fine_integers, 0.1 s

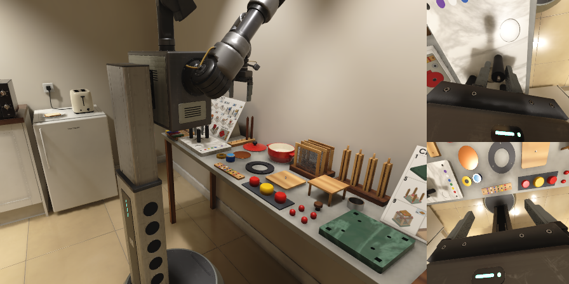R 381 -61 382, 0 0 -100, 0 -100 0, 110. L 430 360 89, 0 -1 -100, -88 47 0, 32. Base. Camera -449 -951 587, 57 75 -33, 80 -60 0
38149,-6070,38159,31414,1,-12,11000,43041,36014,8935,16225,-26874,77,3195,0,0,0

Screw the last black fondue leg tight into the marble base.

38172,-6099,38165,31419,1,-7,11000,43052,36025,8916,22057,-22351,84,3896,-3,0,2
